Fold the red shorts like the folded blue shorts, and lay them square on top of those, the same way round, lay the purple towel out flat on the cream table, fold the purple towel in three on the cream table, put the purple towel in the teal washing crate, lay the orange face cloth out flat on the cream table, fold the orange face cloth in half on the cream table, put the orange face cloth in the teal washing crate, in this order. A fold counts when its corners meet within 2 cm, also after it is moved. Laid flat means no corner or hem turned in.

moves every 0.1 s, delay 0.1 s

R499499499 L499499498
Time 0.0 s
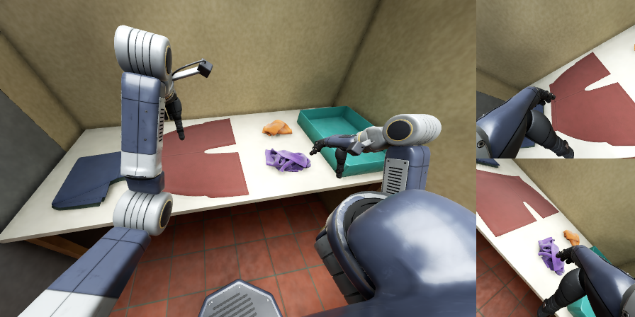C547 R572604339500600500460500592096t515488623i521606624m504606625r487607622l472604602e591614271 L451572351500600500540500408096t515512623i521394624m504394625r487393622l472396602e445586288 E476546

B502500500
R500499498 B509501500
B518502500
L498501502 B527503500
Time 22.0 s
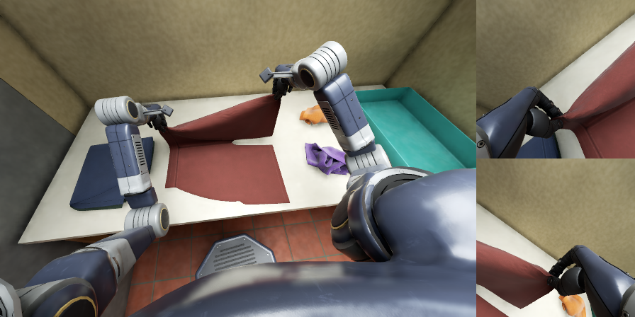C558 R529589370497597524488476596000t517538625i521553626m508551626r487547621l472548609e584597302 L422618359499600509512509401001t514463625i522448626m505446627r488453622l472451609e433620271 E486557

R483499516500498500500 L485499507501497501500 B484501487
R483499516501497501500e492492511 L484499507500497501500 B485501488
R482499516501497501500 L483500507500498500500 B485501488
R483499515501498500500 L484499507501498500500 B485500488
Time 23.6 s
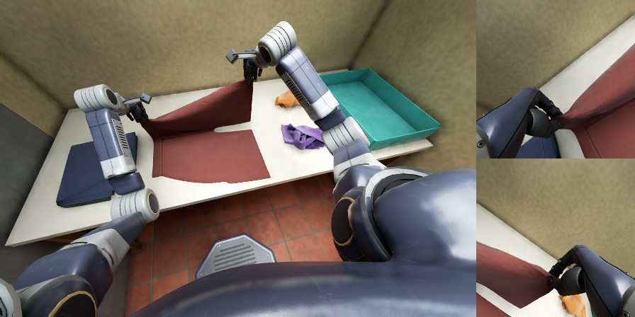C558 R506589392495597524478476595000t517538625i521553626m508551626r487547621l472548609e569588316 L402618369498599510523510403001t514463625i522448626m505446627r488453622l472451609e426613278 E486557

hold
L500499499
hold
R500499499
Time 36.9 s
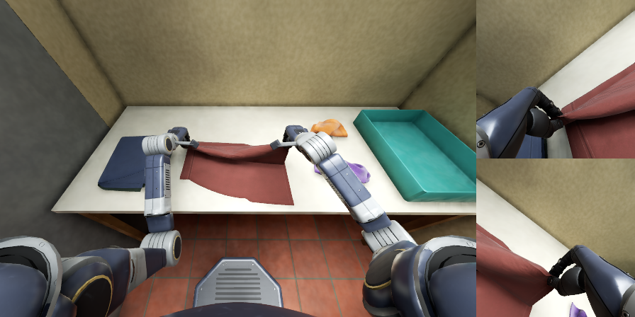C553 R546623359501596530503470595000t517538625i521553626m508551626r487547621l472548609e592615264 L439637373500596527498527404001t514463625i522448626m505446627r488453622l472451609e441631266 E500552

hold
R500500499
hold
L499499499
hold
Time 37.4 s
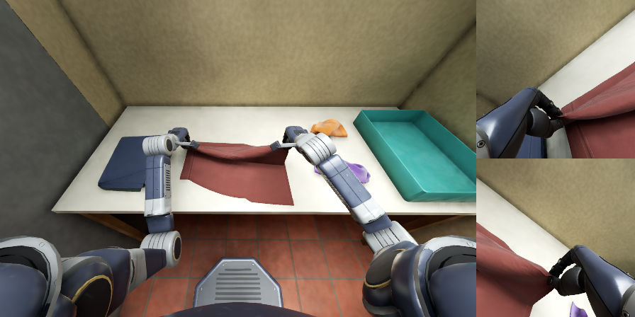C553 R546623359501596529503471596000t517538625i521553626m508551626r487547621l472548609e592615264 L439637373500596527498527404001t514463625i522448626m505446627r488453622l472451609e441631266 E500552

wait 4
R500501497 L500500498501500500500
R500503495 L500501497
R500505493 L500502496
R500506492501500500500 L500503495
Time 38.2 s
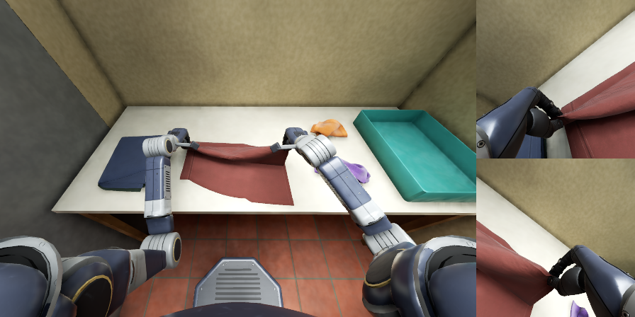C553 R546625357501596530502470596000t517538625i521553626m508551626r487547621l472548609e591617262 L439638373500596528498528404001t514463625i522448626m505446627r488453622l472451609e441632265 E500552

R500508491 L499504494501500500500
R500510489501500500500 L499504494
R500512486 L499505493501500499500
R500514484501500500500 L500506492501500499500
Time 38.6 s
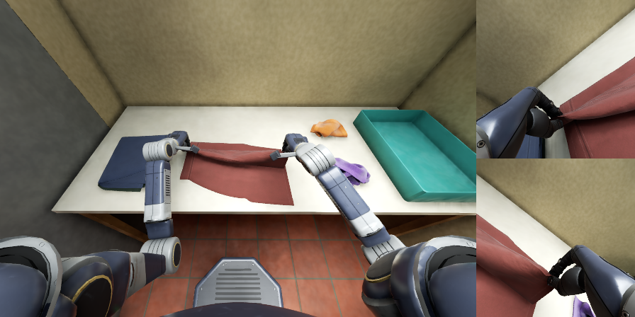C553 R546629352501595531503469595000t517538625i521553626m508551626r487547621l472548609e589621254 L439640370501596529498529404001t514463625i522448626m505446627r488453622l472451609e442633262 E500552

R500514484 L500506491501500500500
R500514484501500500500e494509477 L500506491
R500514485 L500507491502500500500
R500514485501500500500 L499507492
